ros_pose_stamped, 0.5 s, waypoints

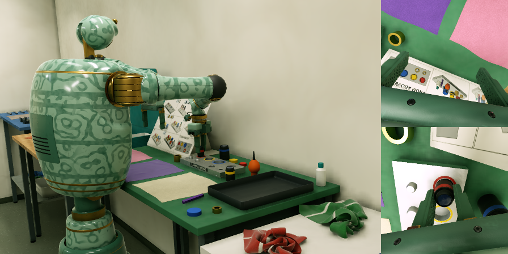R 505 -111 905, -1 0 -100, 99 13 -1, 29. L 431 108 1004, 1 -1 -100, 0 100 -1, 110. Base. Camera -801 -1448 1336, 67 72 -17, 72 -69 -5
right_pose: {position: {x: 0.5054, y: -0.1110, z: 0.9051}, orientation: {x: -0.661, y: -0.750, z: 0.004, w: 0.002}}
right_gripper: {position: 0.0289}
left_pose: {position: {x: 0.4308, y: 0.1082, z: 1.0038}, orientation: {x: 0.000, y: 1.000, z: -0.003, w: 0.003}}
left_gripper: {position: 0.1100}
base: {forward: 0.0000, left: 0.0000, turn_left: 0.000}

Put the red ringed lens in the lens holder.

right_pose: {position: {x: 0.5064, y: -0.1112, z: 0.9019}, orientation: {x: -0.661, y: -0.750, z: 0.003, w: 0.002}}
right_gripper: {position: 0.0198}
left_pose: {position: {x: 0.4307, y: 0.1081, z: 1.0041}, orientation: {x: 0.000, y: 1.000, z: -0.003, w: 0.004}}
base: {forward: 0.0002, left: 0.0001, turn_left: 0.000}
